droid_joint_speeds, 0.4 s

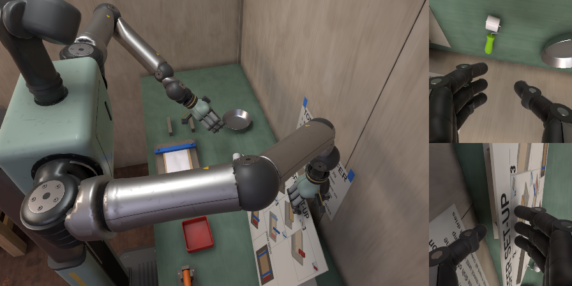R joints 99 11 -121 59 -69 22 -33, 661 -135 255, 0 1 -100, -99 12 0, 35, tips 0 -27 144, 23 26 146, 0 26 146, -23 26 147. L joints 78 85 -119 128 -9 -34 12, 483 332 203, 66 -14 -74, 4 99 -15, 34, tips 0 27 145, 23 -25 147, 0 -25 147, -23 -25 146. Torso joints 908. Base. Camera 300 -576 1108, 12 66 -74, 98 -20 -2

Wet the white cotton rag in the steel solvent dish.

[-0.03, 0.03, 0.02, 0.07, 0.03, -0.06, 0.04, 0.72, 0.000, 0.000, 0.000, 0.000, 0.000, 0.000, 0.000, 0.000, 0.000, 0.000, 0.000, 0.000, 0.00, 0.00, 0.00, 0.00, 0.00, 0.00, 0.00, 0.73, 0.000, 0.000, 0.000, 0.000, 0.000, 0.000, 0.000, 0.000, 0.000, 0.000, 0.000, 0.000, 0.000, 0.000, 0.000, 0.000]
